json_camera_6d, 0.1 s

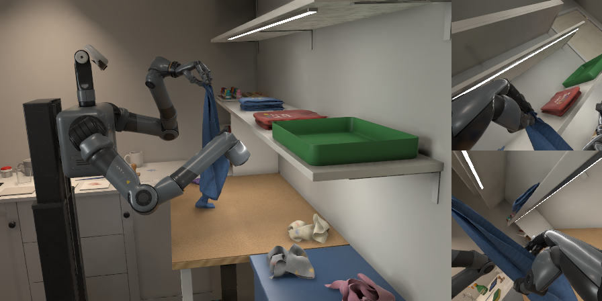R -38 -21 1641, -75 2 66, 65 -19 74, 54, tips 17 11 124, 27 81 125, 6 82 125, -16 82 121. L -78 -266 1621, 69 72 -8, -64 66 40, 0, tips 17 -36 124, 24 -51 125, 6 -52 126, -13 -48 121. Base. Camera 1463, -4 -97 -22
{"right": {"position": [-0.038, -0.021, 1.641], "rotation": [-0.141, -0.981, -0.130, 0.649, -0.191, 0.737], "gripper": 0.054, "thumb": [0.017, 0.011, 0.124], "index": [0.027, 0.081, 0.125], "middle": [0.006, 0.082, 0.125], "ring": [-0.016, 0.082, 0.121]}, "left": {"position": [-0.078, -0.266, 1.621], "rotation": [-0.342, 0.225, -0.912, -0.639, 0.656, 0.402], "gripper": 0.000, "thumb": [0.017, -0.036, 0.124], "index": [0.024, -0.051, 0.125], "middle": [0.006, -0.052, 0.126], "ring": [-0.013, -0.048, 0.121]}, "base": [0.000, 0.000, 0.000]}

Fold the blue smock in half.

{"right": {"position": [-0.038, -0.021, 1.641], "rotation": [-0.141, -0.981, -0.130, 0.649, -0.191, 0.737], "gripper": 0.054, "thumb": [0.017, 0.011, 0.124], "index": [0.027, 0.082, 0.125], "middle": [0.006, 0.082, 0.125], "ring": [-0.016, 0.082, 0.121]}, "left": {"position": [-0.078, -0.267, 1.621], "rotation": [-0.342, 0.226, -0.912, -0.639, 0.656, 0.402], "gripper": 0.000, "thumb": [0.021, -0.070, 0.108], "index": [0.022, -0.030, 0.115], "middle": [0.006, -0.040, 0.120], "ring": [-0.012, -0.048, 0.121]}, "base": [0.000, 0.000, 0.000]}
